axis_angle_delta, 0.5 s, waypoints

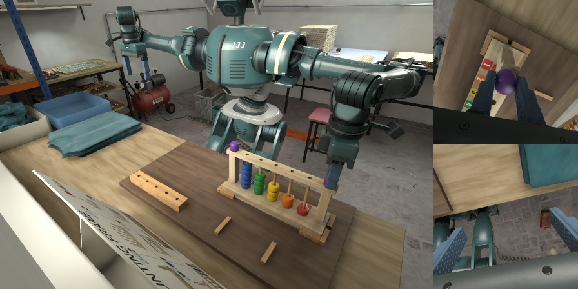R 286 -321 282, 0 0 -100, 0 -100 0, 110. L 370 480 178, 0 0 -100, 97 23 0, 26. Base. Camera 848 534 530, -66 -53 -52, -61 79 -3

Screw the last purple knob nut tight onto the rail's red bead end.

right position: 0.0 0.0 0.0
left position: 0.0 0.0 0.1; rotation: 0.00 0.00 -1.00 17.4; gripper: 1.6
base: 0.0 0.0 0.0
